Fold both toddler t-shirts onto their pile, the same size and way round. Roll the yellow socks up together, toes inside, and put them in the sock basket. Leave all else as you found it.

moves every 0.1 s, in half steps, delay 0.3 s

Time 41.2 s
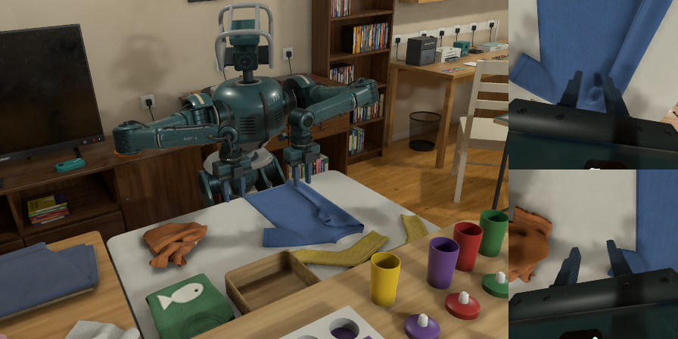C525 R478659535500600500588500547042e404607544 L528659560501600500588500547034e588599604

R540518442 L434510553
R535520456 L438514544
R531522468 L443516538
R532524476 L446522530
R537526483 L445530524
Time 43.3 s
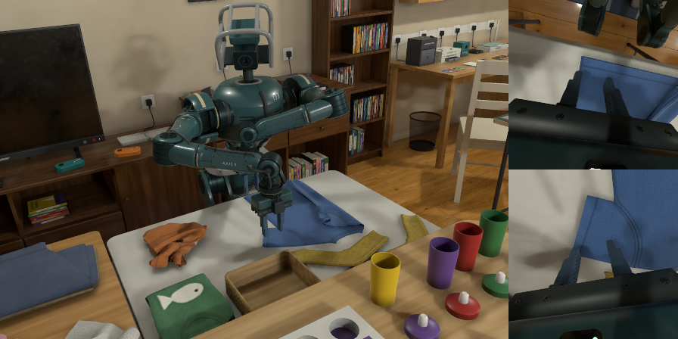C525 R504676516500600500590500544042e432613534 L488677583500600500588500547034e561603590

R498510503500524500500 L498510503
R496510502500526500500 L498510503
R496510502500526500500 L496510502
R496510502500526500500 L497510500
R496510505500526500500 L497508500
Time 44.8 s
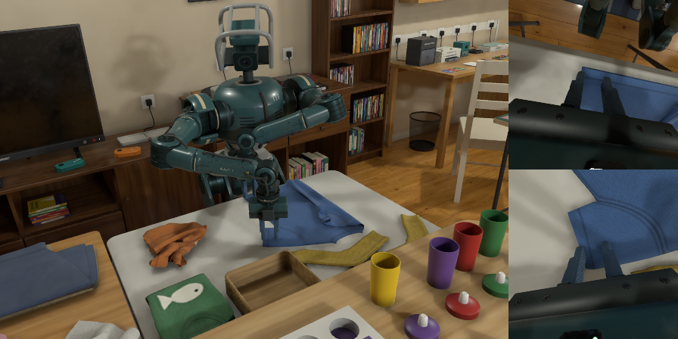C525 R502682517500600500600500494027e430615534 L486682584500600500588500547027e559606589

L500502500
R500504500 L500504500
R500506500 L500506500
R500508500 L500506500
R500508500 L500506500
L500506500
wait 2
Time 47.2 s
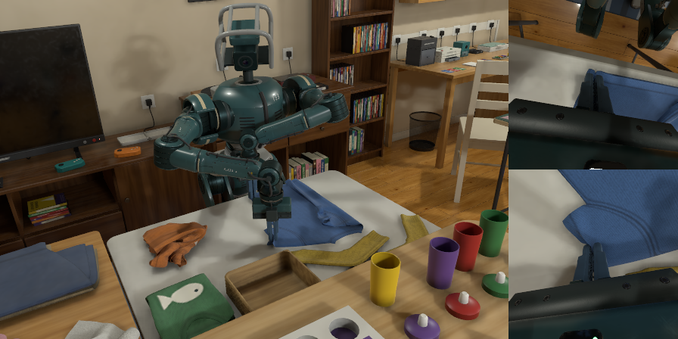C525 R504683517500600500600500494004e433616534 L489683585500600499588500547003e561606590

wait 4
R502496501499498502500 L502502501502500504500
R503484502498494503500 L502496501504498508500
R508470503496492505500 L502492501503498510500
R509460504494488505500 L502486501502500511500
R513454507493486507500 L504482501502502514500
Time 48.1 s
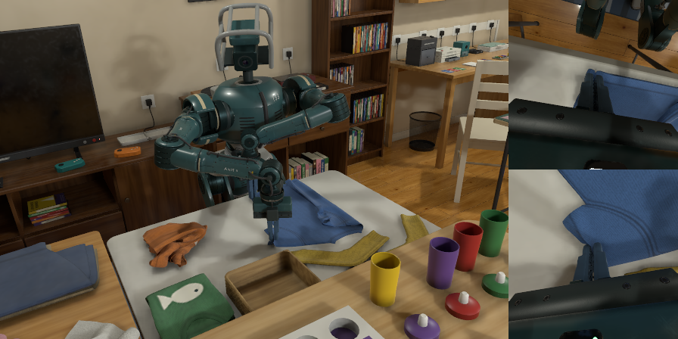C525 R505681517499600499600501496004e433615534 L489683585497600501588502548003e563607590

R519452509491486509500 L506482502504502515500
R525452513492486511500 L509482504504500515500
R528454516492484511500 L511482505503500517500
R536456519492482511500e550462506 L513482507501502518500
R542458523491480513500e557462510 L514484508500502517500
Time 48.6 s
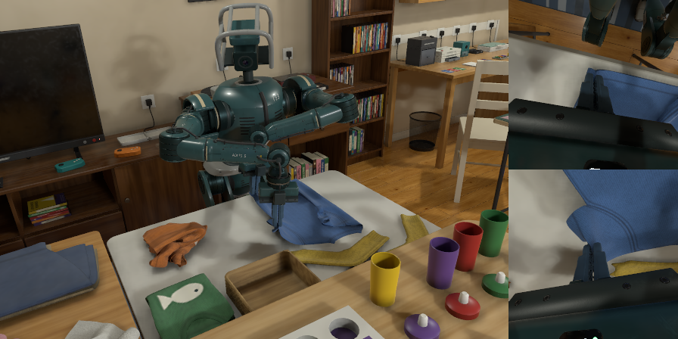C525 R510668520491599491599510509004e439608534 L491678586483599504587513547003e572608593

R547462527489480515500 L517486510497500515500
R550470526491480513500 L519488511495500514500
R552478528491480513500 L519490511492500514500
R553486529491480513500 L520494510492500514500
R553496529491480516500 L522498511492500514500
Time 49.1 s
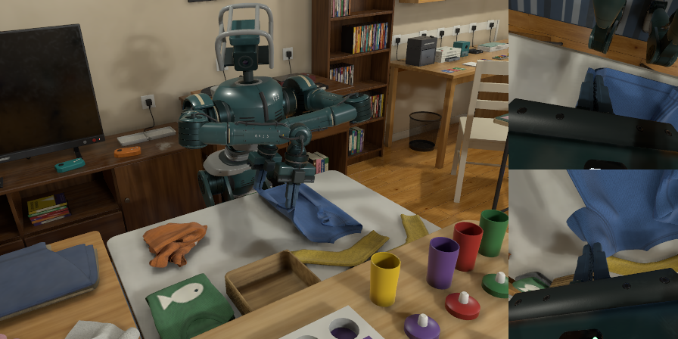C525 R522658526482596480594523525004e455600536 L495674589469595501585527546003e584610599

R555504530491480516500 L522502511493500513500
R553512529494480515500 L519504511493500513500
R550518526494480515500 L519506511492500514500
R548526525493480517500 L517510510492500514500
R546532526493480517500e565514540 L516514509492500514500
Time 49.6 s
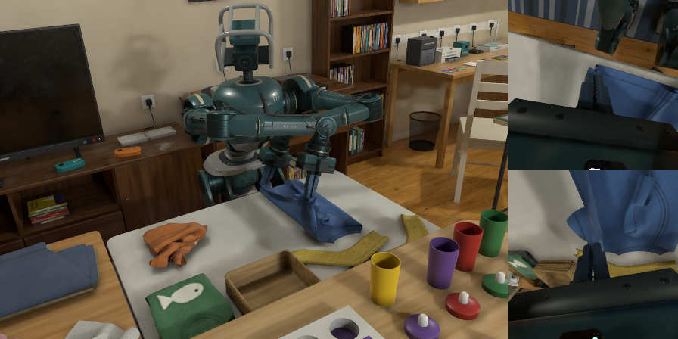C525 R537658534473591469583538540004e475600543 L500674592457590495580541544003e596614608

R538536523494480515500e559516538 L514516508493500513500
R533538519495482514500 L513516507493500513500
R527542514497484515500 L509516504493500513500
R522544511497484515500 L505516504495500511500
R516542509495486514500 L503514502496500509500
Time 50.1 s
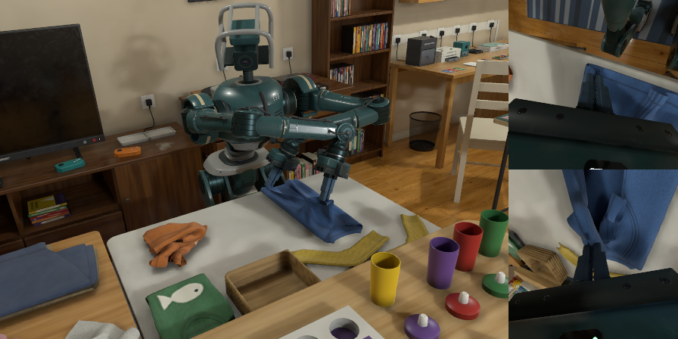C525 R547666540467585460570551550004e492605553 L504677593447584489575552541003e605620618

R511538505496488512500 L503512502494500508500
R506530505499490509500 L502512501495500506500
R503522502498492506500 L500508500496500505500
R500512500 L500504500
hold
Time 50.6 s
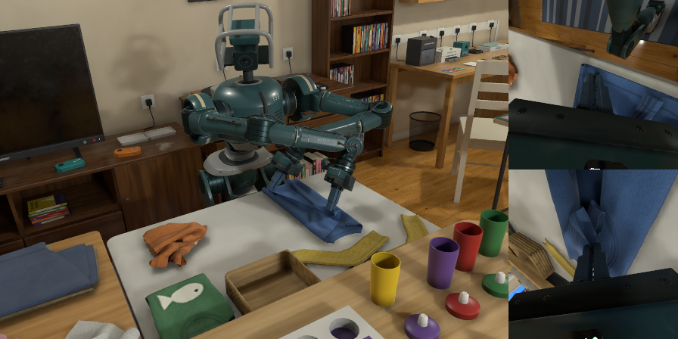C525 R551677542462579453556561556004e500612560 L505681594440578485570561538003e609626625

hold
hold
R492488494 L497498498
R483476490 L495494496
R477470488502500501500 L492492494
R475468487500500503500 L492490494
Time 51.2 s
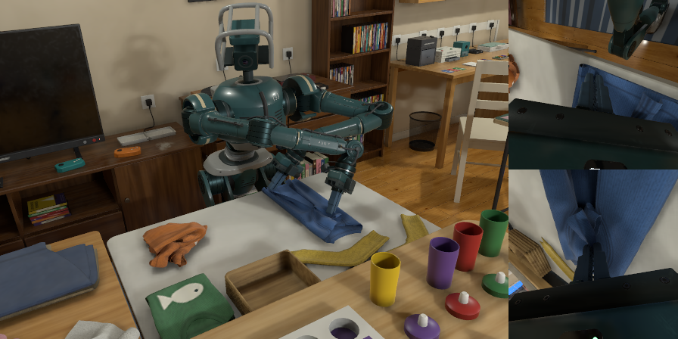C525 R550677541462579452555561556004e500613559 L505681594439578485569562538003e609627625

R475468484e477468484 L491490496
R472470484 L489490495
R467470484501504498500 L487490493501500498500e488484479
R462470480504506495500 L486492492504502495500e481484471
R458472477504508491500 L483492490505500494500e479484468
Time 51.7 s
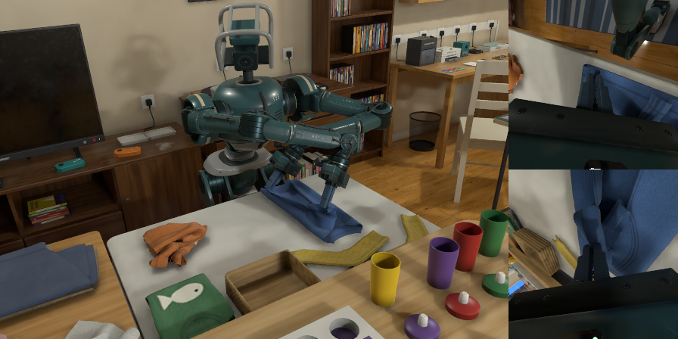C525 R543669538461579452555562557004e493605554 L502678593439578485569561538003e608626622

R456474475507512487500 L481492489505500494500e473488466
R464480479508512486500 L484494491504500491500
R476486485505510489500 L489496495504500491500
R496498499500502500500 L497500498501500498500
R517508510496494509500 L503502502497500508500
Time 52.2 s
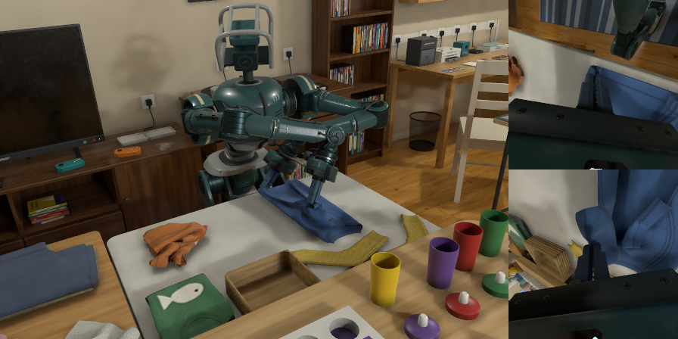C525 R533662532466584459565553554004e479599545 L498676590444582488573555540003e602621614

R534518517493490513500 L508506506495500511500
R541522522493488513500 L511506505494500508500
R538526520495488511500 L509508504495500506500
R531526518496492509500 L508508506498500506500
R525528513 L506510505
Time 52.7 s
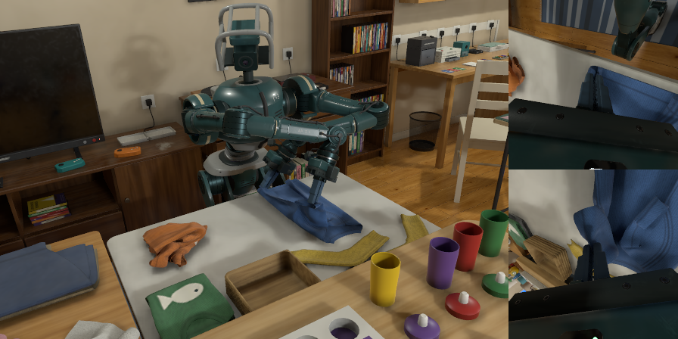C525 R539665535462580454558559556004e486602549 L499677591441579486571560538003e604623617

R521530512 L508510503
R517532510 L506510502
R516532509 L503508502
R513532507500498500500 L503508502
R509528504 L503508502
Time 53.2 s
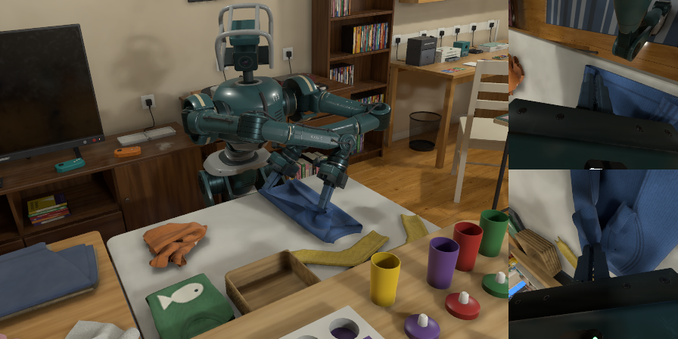C525 R545673538460578452555562556004e494608555 L501680592439578486569561538003e606626620

R505516504 L502506501
R502506501
hold
hold
hold
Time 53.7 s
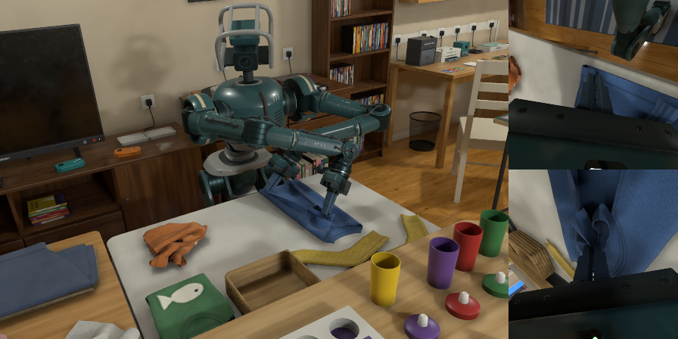C525 R546678539461578452555562556004e497612556 L501681592439578486569561538003e607627621

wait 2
R502498501505504494510e494488495 L502498501502500494511
R503496502507506487500 L503494502505500486500
R506496502510506483500 L505496504508500479500
R508500503514508481500 L508500503510500475500
R511500505515508479500 L509500504512498474500
R513502509515508479500 L511500505512498474500
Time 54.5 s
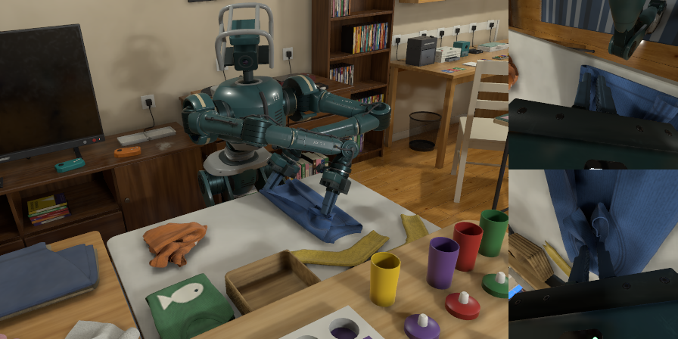C525 R547677540466583457561555557014e494610554 L502680593446584488575553540014e604623617

R516502509515508479500 L514502505510500475500
R516502509515508479500 L515502506510500475500
R516502509515506479500 L517500507512498474500e468466472
R517502510514506481500 L517500507512498477500e470468476
R519502511512506487500 L519500509509500481500
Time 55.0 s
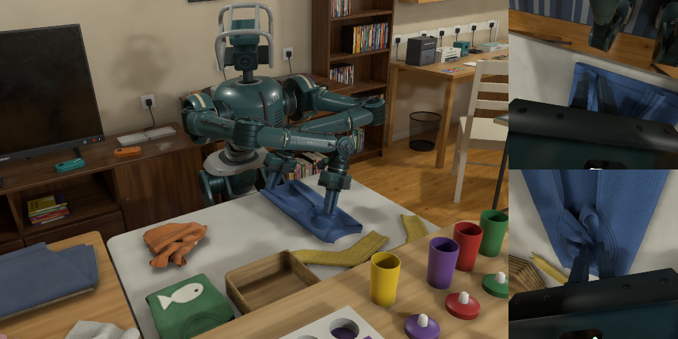C525 R550678541479593470573535558014e488611549 L505681594466594496584532544014e596615608

R523502512510504490500 L520500510505500486500
R525502513507504490500 L520502510503500490500
R525500513506504492500 L520500510501500491500
R519500511507504493500 L522500511501500491500
R514500508507502493500 L523500509501500491500
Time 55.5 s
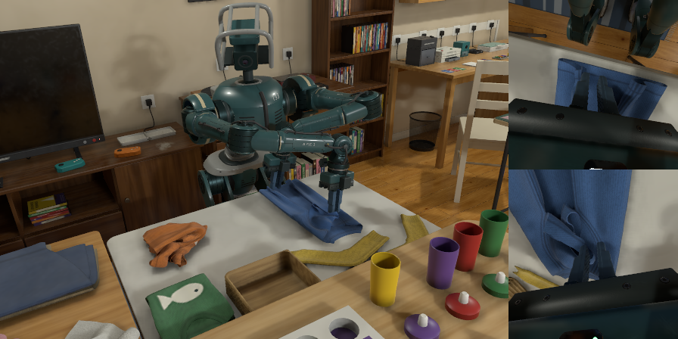C525 R556678544491598481580518557014e487613548 L510681596483598503587514547014e592609605

R505498504506494495500 L523498509500508493500
R497492500507486497506 L523492509499518494506
R490484500507484500500 L523486506498524496500
R486478499507482500500 L525482503498524496500
R481474499508482499500 L526478504500522497500
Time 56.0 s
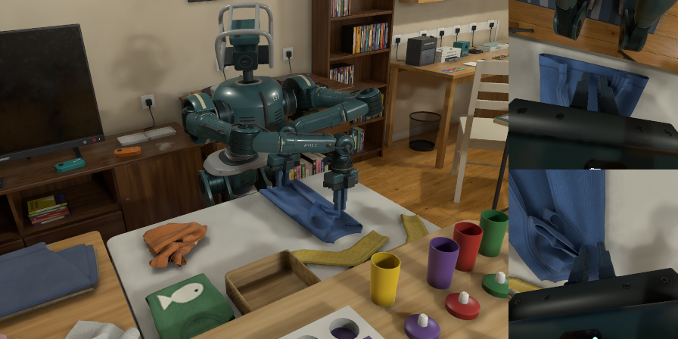C525 R559678546497599487580510559014e486615547 L516680599490599504590507543015e594607607

R478472496508482499500e470484483 L526476504500522497500
R475470497508482499500e470484483 L524474505498524496500
R474472498507484500510e473488486 L524474505498524496510
R474474498507484500500e472486487 L523478506500522497500
R473478500507482500500e472490487 L524480508501522496500
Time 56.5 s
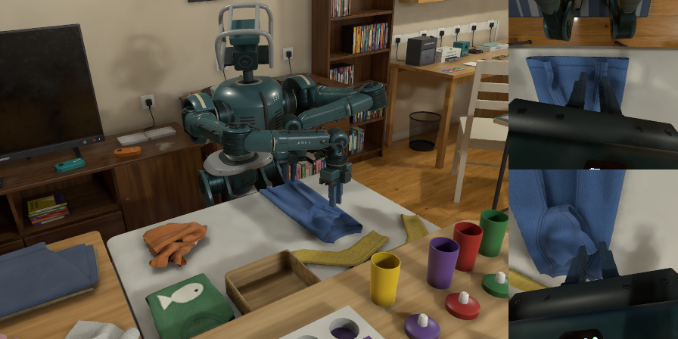C525 R554671546500600494569504572020e479611543 L523675600494600504597505523020e599603612

R470482500506482499500 L520482510500522497500
R468486499503482500500 L517484510497524498500
R466488500500480500500 L519488511498524499500
R463486503499480502500 L520488510498522499500
R458486504500480500500 L517486510498522499500
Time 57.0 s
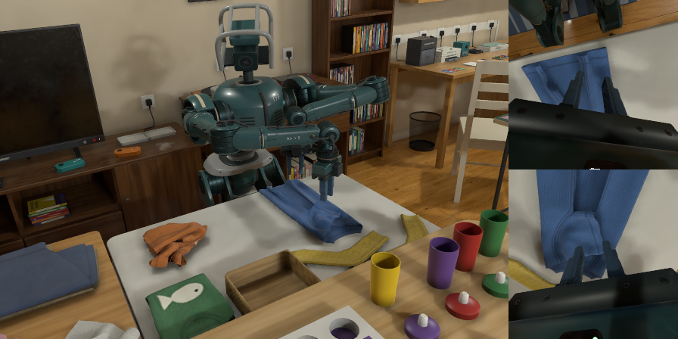C525 R546665546501600500555500584030e471609539 L529669602498600504600502498030e603600618

R453488503502480501500 L517486510498524499500
R449490505502480501500 L517488510498524499500e511488523
R448490507500480500500 L517488510498522499500e511488523
R445490507500480500500 L517488510498522499500
R441492507500482503500 L517490510498522499500
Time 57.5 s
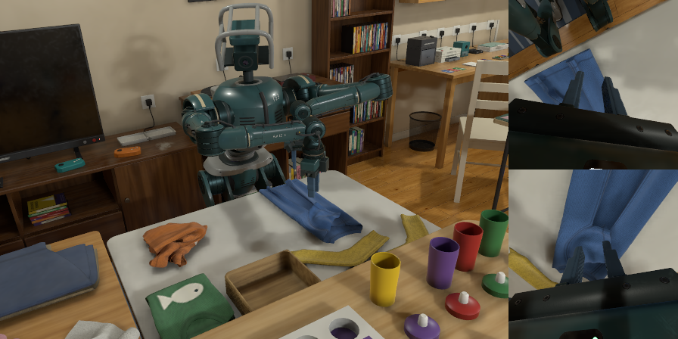C525 R536662547501600500540500592030e460608536 L534665605499600502598502479030e607599624

R438492507500482503500 L515490511498524499500
R437494509500480500500 L515490511498524499500
R434496509500480500500 L515492511498522499500
R437496509502482501500e440496501 L514492508500520500500
R459496505502488501500 L509496501500514500500
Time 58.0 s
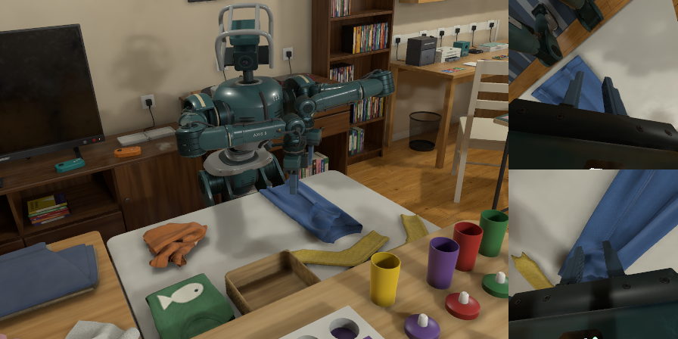C525 R518659549501600500521500598030e445607534 L539662608500600500590500456030e610598630

L503498500
hold
L500500500
hold
hold
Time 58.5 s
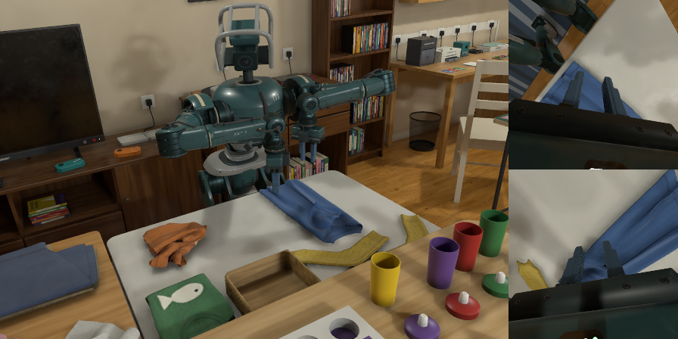C525 R509658550500600500511500599030e436607534 L541661609500600500585500447030e612599633

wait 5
R500496500 L500496500
R500486500e500484500 L500484500e500482500
R500468500e500466500 L500468500e500464500
R500454500e500456500 L500456500e500454500
R500448500e500452500 L500448500e499452502
R500450500e500454500 L500450500e499454502
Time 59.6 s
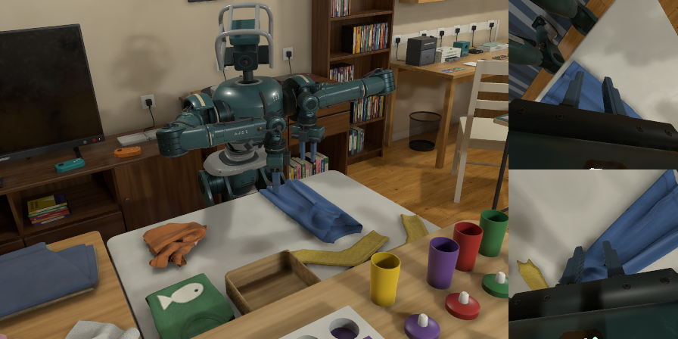C525 R510656550500600500512500599030e436603534 L541658609500600500585500447030e611595633

R500456500e500456500 L500456500e500458500
R500458500e500458500 L500458500e500458500
R500458500e500458500 L500458500e500458500
R500462500e500460500 L500462500e501460498
R500474500e500466500 L500474500e501466496
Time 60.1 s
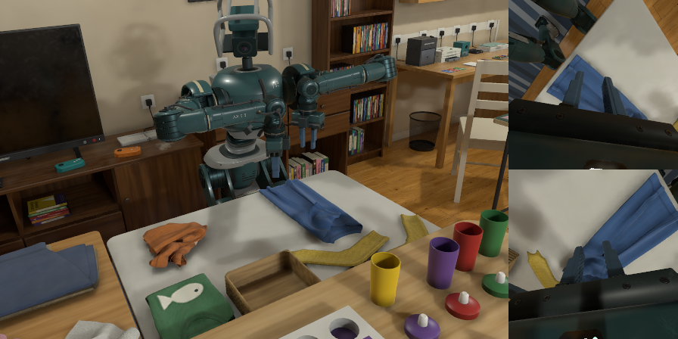C525 R510642550500600500512500599030e436591534 L541644609500600500585500447030e611582633

R500490500
L500498500
hold
hold
hold
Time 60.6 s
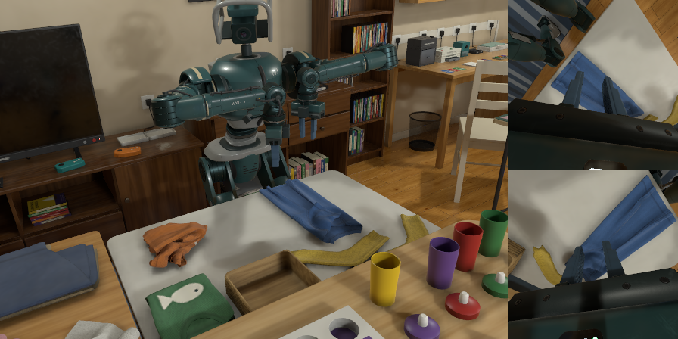C525 R510636550500600500512500599030e436585534 L541639609500600500585500447030e611576633

R497502498500496500500 L504502495500488500500
R492504497500494500500 L507504487500474500500
R491506499501492498500 L508506486500470503500
R490506500500492497500 L508508486500470503500
R490506500498492499500 L507508487500468500500
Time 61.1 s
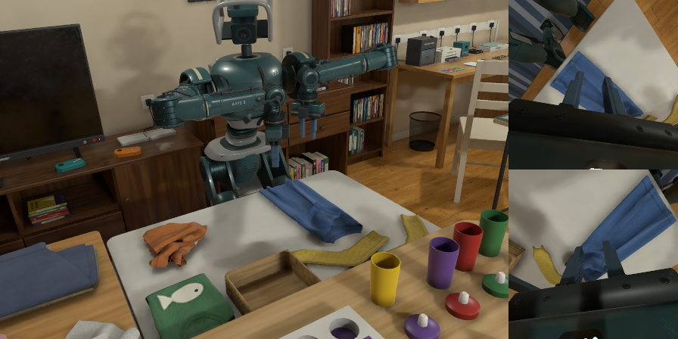C525 R509637550500600500509500600030e435585534 L541639607500600500589500455030e612576633

R492508501500492500500 L507508487500468500500
R492510501501490498500 L507508487500468503500
R492510504501490498500 L507510487500466503500
R491510506501492498500 L507510487499466502500e499496504
R491510506500492500500 L505510486499466502500e499496502
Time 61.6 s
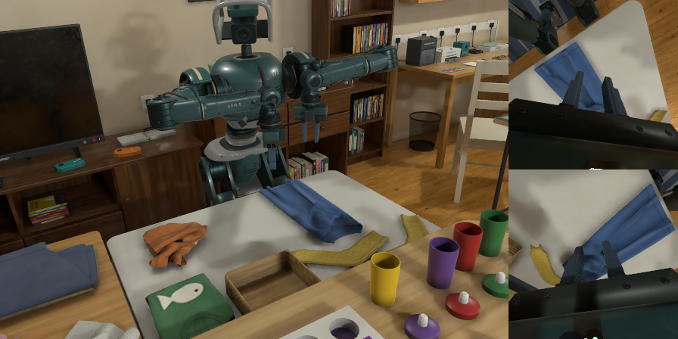C525 R507638550501600500502500600030e432586534 L543641604499600500598501480030e613578634

R491510506500490500500 L504510488499466502500
R493510507501490498500 L504512491502466501500
R493512507501490498500 L504512491502466501500
R491512509501492498500 L504512491499464502500
R491514509501492498500 L503512492499464502500
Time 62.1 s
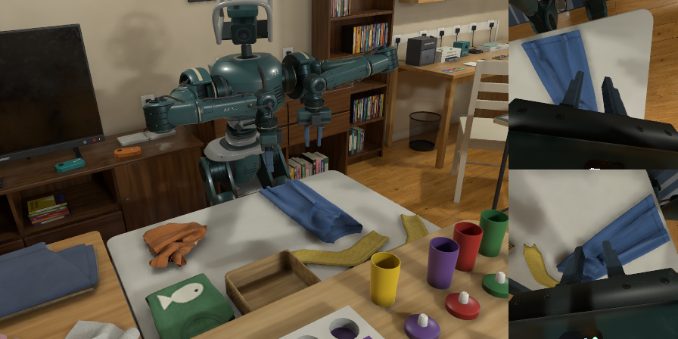C525 R504642552503600501492499600030e429588534 L544644601497600500599503516030e613579634

R493514510498490499500 L502514494499464502500
R493514510498490499500 L502514494500464503500
R492514511501490498500 L501514496500464503500
R492514511501490498500 L501514496499464502500e498498499
R493514513501490498500 L500514497500464500500e498498496
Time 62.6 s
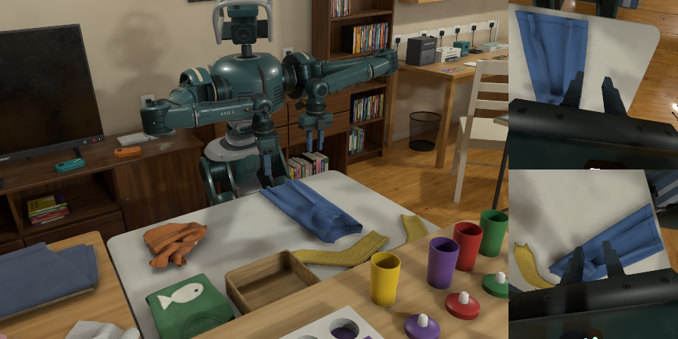C525 R502645554504600501485499599030e427590535 L545648599496600499589504545030e613581634

R495516514501490498500 L498514499500464503500
R495516514501492498500 L497516498502464504500
R494516515500492497500 L497516498502464504500
R493518517500492497500 L496516499500464503500
R493520520501492498500 L496516499500464503500
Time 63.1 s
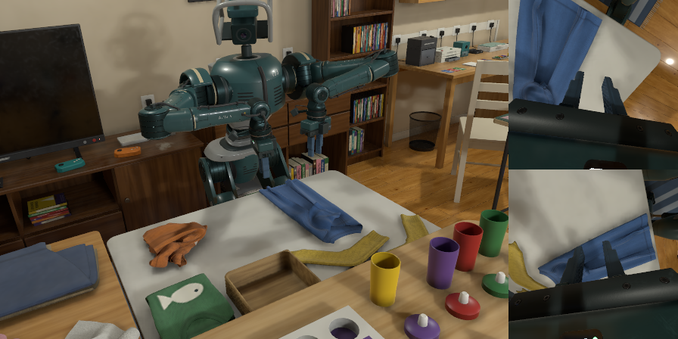C525 R500649557505600503476499597030e425593535 L545652598495600497569505572030e613582634

R495520524501492498500 L494518498502464504500
R495520524501492496500 L494520498501464506500
R497520525501490496500e502502501 L493520500501464506500
R497520525501490498500e501502498 L492520501500464503500
R497520528501492498500e506512499 L490520500500466503500e497506490
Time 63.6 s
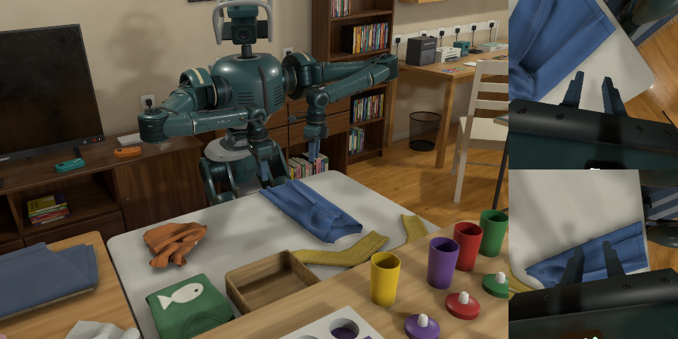C525 R499655563508600503467499595030e424596535 L543657597492600497537506593030e613586633

R496522526501492498500 L490520500502466504500
R497524528500492497500 L491520499502466504500
R499524529500492497500 L492522501502466504500
R499524529502492497500 L492522501500466503500
R498524526502494497500 L489522505500468503500
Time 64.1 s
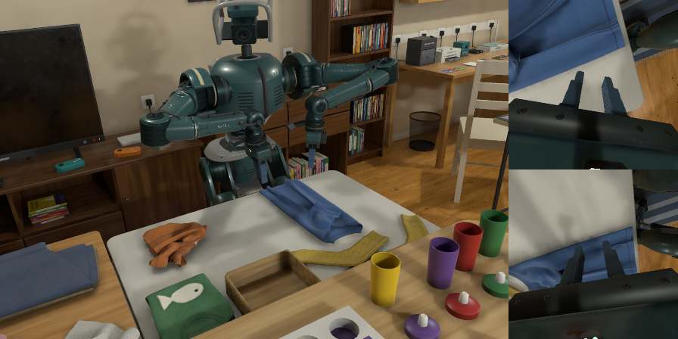C525 R498661570509599504460500592030e426599535 L541662597490599496505505600030e613590631

R500524527501496498500 L486522505502470504500
R502524531500496497500 L484522508501472506500
R504526532 L482524514501474506500
R506528532502498497500 L478524521502476504500
R508530533502496497503 L476526522502476504503
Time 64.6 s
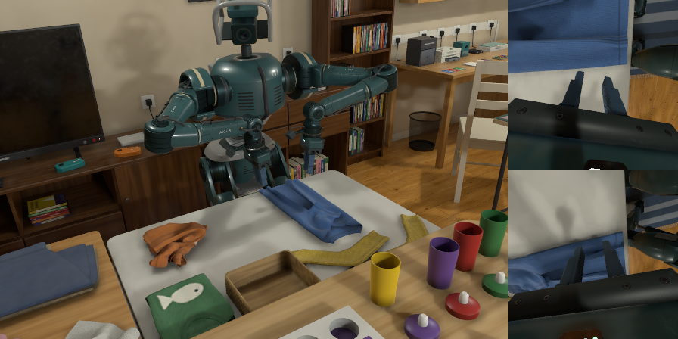C525 R498667578511599506455500589030e429604535 L538668599488599494475503597030e612595629

R508530533 L475526524502476504500
R508526530501498498500 L478524524500478503500e493526490
R504516518 L487514515500486503500e495512494
hold
L500500500500500500500
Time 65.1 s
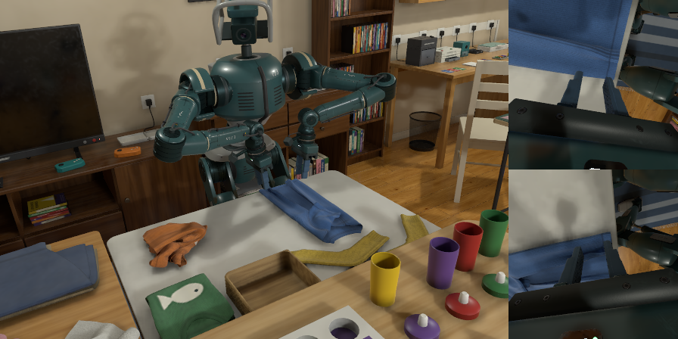C525 R500675586513599507453500588033e436611535 L532675604487599493456500590033e610603626

hold
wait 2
R500506500 L499506502
R499512502 L498514503
R500518503 L496518505
R502518501 L496520505
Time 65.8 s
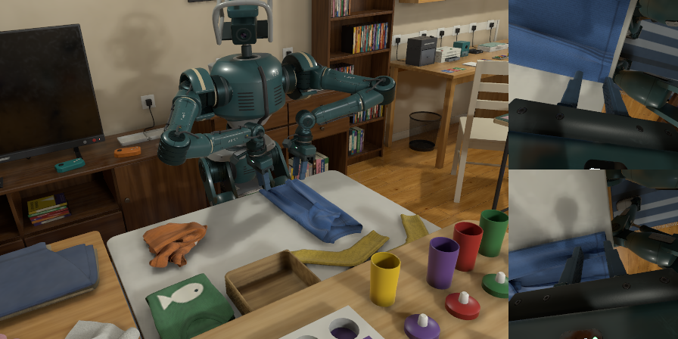C525 R500677588514599507453500588033e436612535 L531677606486599493452500588033e610604626

R500516500 L498518506
R500514500 L499514504
R500508500 L499508502500500500497
R500502500501500498497 L500504500500500500509
R500500500501500498496
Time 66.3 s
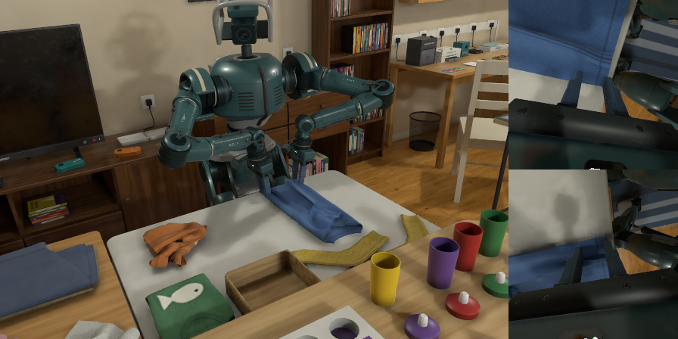C525 R500681588513599507453500588033e436615536 L530681607486599493452500588033e609607626

hold
R500500500500500500503
hold
hold
hold
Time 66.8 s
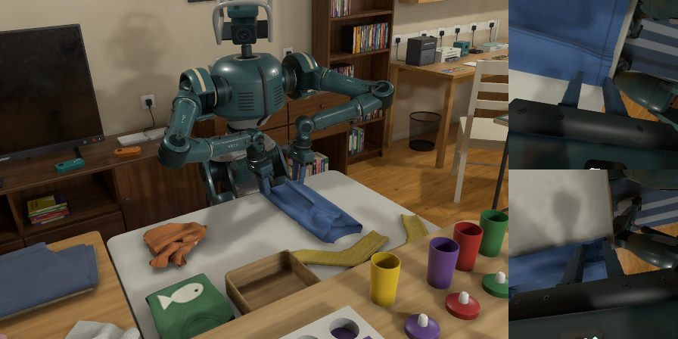C525 R500681588514599508453500588032e435615536 L530681607486599493452500588032e609608626

hold
R500502500
L498502499
R502504501 L497504500
R502506501 L499506502
R500506500 L500506500
R500506500
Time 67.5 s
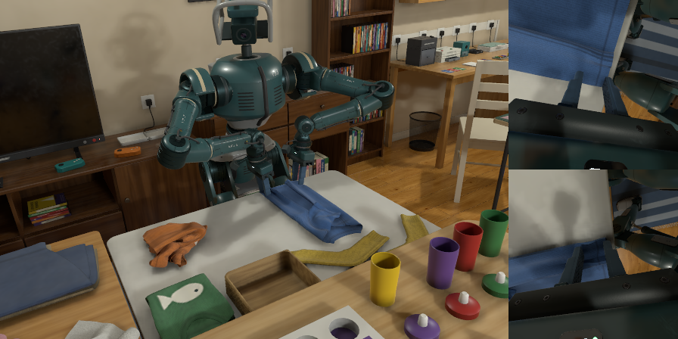C525 R500682588514599508453500588032e436616536 L530682607486599493452500588032e609608626

R500506500 L498504499
R502506501 L500506500
L500504500
hold
hold
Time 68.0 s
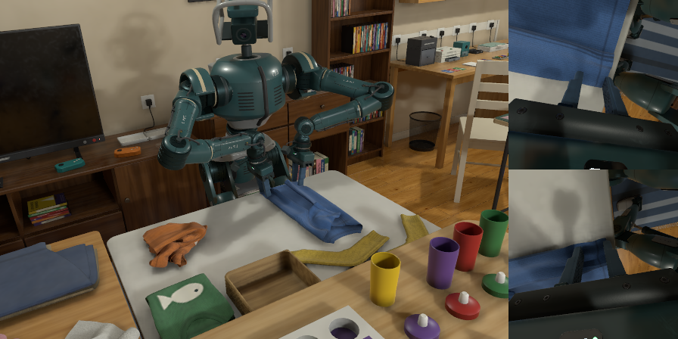C525 R501683588514599508453500588032e436616537 L530683607486599493452500588032e609609626

R501504498500500500493 L501504498500500500493
R502504497 L502504497
R502504494500500500492 L505504494500500500490
R503504492 L504504491
R503504492499500502494 L504504491500500500495
R504504491 L506504492
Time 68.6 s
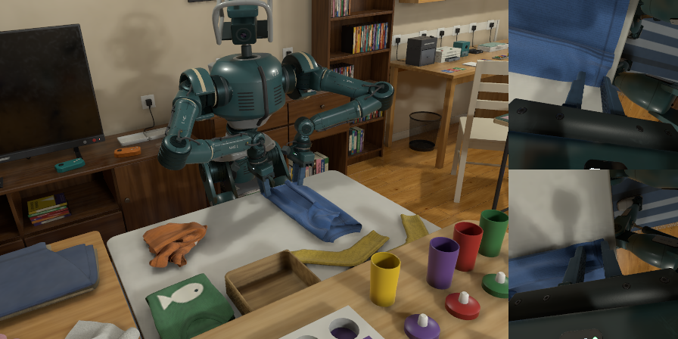C525 R501683587515599508453500588018e436616537 L530683606486599493453500588017e609609626

R504506491500500500494 L506504492500500500494
R505504489500500500494 L506504492501500498494
R503504492 L506506492
hold
L502504497
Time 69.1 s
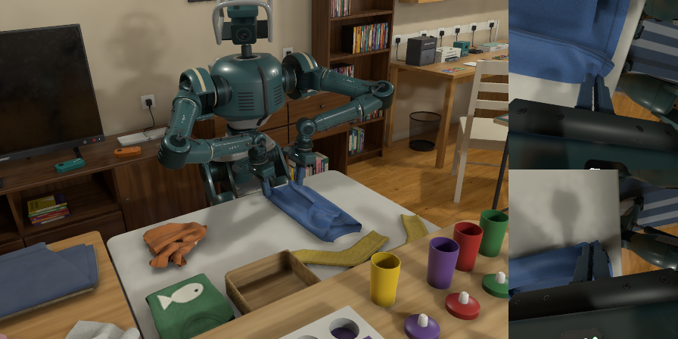C525 R502683586514599508452500588005e436616536 L531683604486599493453500588005e609608626

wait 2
R501494496 L502494497
R502482494 L504482495
R502470494502500501495 L504470495500500500495
R502462494 L505462494
R505454489502500501500 L505454489502500501500
